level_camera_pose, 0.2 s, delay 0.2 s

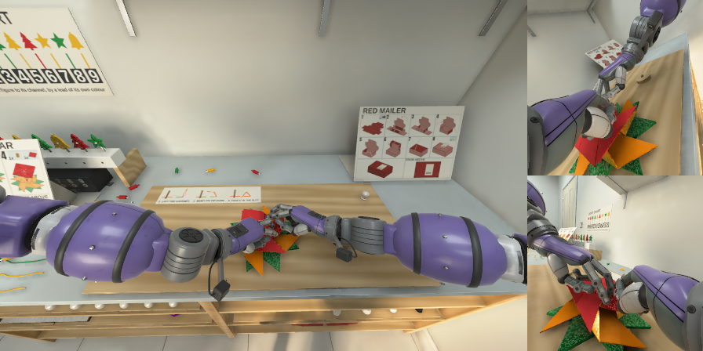R 51 460 278, -60 80 -1, -51 -37 78, 13, tips 27 78 95, 24 106 124, 6 107 125, -10 41 66. L -13 465 237, 23 96 15, -67 27 -70, 13, tips 27 -78 96, 26 -104 125, 5 -108 125, -10 -40 66. Base. Head 0 41. Camera 512, 0 65 76, 100 0 0
R513615319440580499449463578013t500500500i500500500m500500500r500500500 L497616309523596515433527430013t500500500i500500500m500500500r500500500 B500500500 E500500

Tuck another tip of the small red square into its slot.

R513618320449586508446461574013m501500500 L497617309522597514433525430011i498504501m502501500
